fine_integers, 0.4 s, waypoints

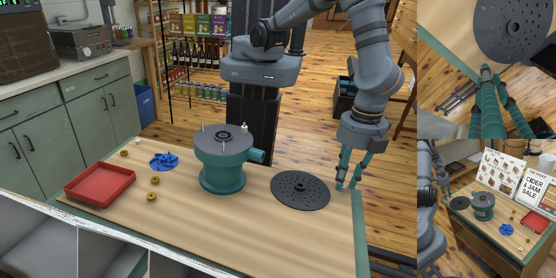R 447 388 859, 0 1 -100, 0 -100 -1, 29. Base. Camera 1078 255 1334, -78 -34 -52, -38 92 -2
44663,38828,85909,-31333,-10,-33,2917,0,0,0

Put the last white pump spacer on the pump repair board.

45281,34751,93909,-31375,-57,-22,2919,-5,67,1
